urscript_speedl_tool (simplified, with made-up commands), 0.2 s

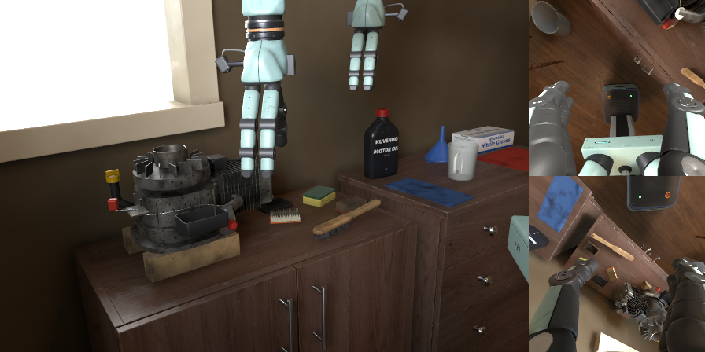R 237 124 1108, 0 100 0, -34 0 -94, 123, tips 0 -45 186, 15 101 173, -15 101 173. L 1 193 753, 0 100 0, 22 0 97, 152, tips 0 92 177, 15 -91 178, -15 -91 178. Camera 513, -1 30 95, 100 5 0

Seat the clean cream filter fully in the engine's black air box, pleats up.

right: speedl(in_tool([-0.082, -0.039, 0.142, -0.01, -0.02, 0.62]), a=5)
right: rq_move(50)
right: set_thumb([0.000, 0.007, -0.001])
right: set_index([0.000, 0.000, 0.000])
right: set_middle([0.000, 0.000, 0.000])
left: speedl(in_tool([0.000, 0.000, 0.000, 0.00, 0.00, 0.00]), a=5)
left: rq_move(0)
left: set_thumb([0.000, 0.000, 0.000])
left: set_index([0.000, 0.000, 0.000])
left: set_middle([0.000, 0.000, 0.000])
